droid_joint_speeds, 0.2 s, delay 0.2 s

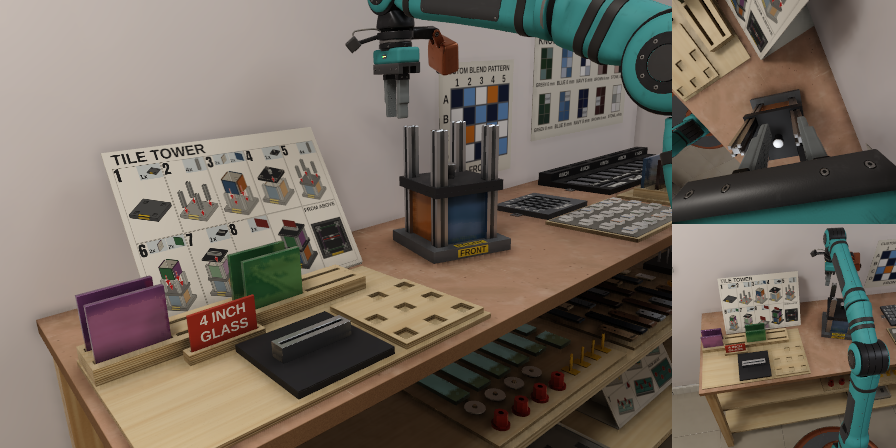R joints -9 11 67 0 101 104, 747 102 289, 0 0 -100, 100 -9 0, 38. Base. Camera -189 709 371, 87 -42 -27, -45 -89 -5

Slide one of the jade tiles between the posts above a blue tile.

[-0.38, -0.11, 0.31, 0.02, -0.19, 0.14, 0.66, 0.000, 0.000, 0.00]
